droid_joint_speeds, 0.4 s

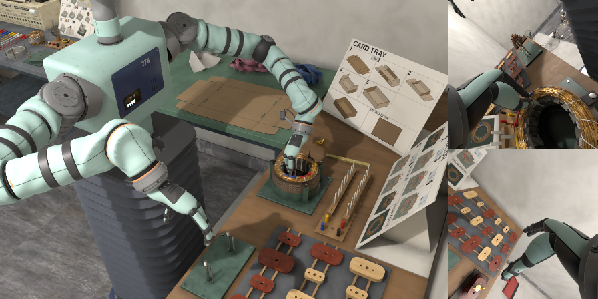R joints 51 88 -35 120 98 -86 74, 457 -324 1166, 0 0 -100, 100 0 0, 81, tips 13 -10 103, 18 89 104, 3 90 105. L joints 45 57 -57 91 120 -62 -44, 444 187 915, 1 -6 -100, -8 99 -6, 0, tips 13 -29 105, 14 -42 105, 5 -37 59. Torso joints 344. Base. Camera 835 -728 1765, -45 65 -61, 85 52 -7

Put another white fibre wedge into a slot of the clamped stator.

[0.00, 0.00, 0.00, 0.00, 0.00, 0.00, 0.00, 0.00, 0.000, 0.000, 0.000, 0.000, 0.000, 0.000, 0.000, 0.000, 0.000, 0.05, 0.06, 0.01, 0.07, 0.04, -0.04, 0.08, 0.89, 0.000, 0.012, 0.000, -0.001, -0.019, -0.001, 0.000, 0.000, 0.005, 0.000, 0.000, 0.000, 0.000]
